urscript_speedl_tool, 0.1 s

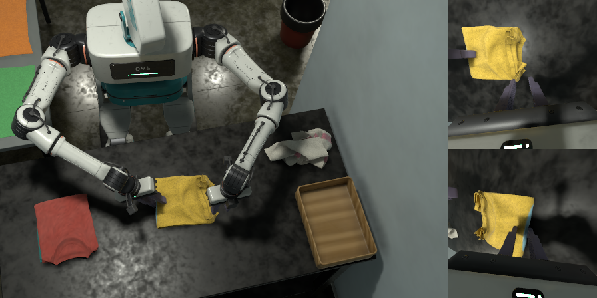R -84 1858 674, 46 89 6, -88 47 -11, 29. L 122 1788 631, -11 99 -1, 95 11 30, 36. Base. Camera 1882, 7 90 43, 100 -7 0

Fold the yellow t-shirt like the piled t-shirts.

speedl(in_tool([-0.002, -0.009, 0.012, 0.00, 0.00, 0.00]), a=5) # right
rq_move(211) # right
speedl(in_tool([0.000, 0.000, 0.000, 0.00, 0.00, 0.00]), a=5) # left
rq_move(184) # left
set_base([0.000, 0.000, 0.00])
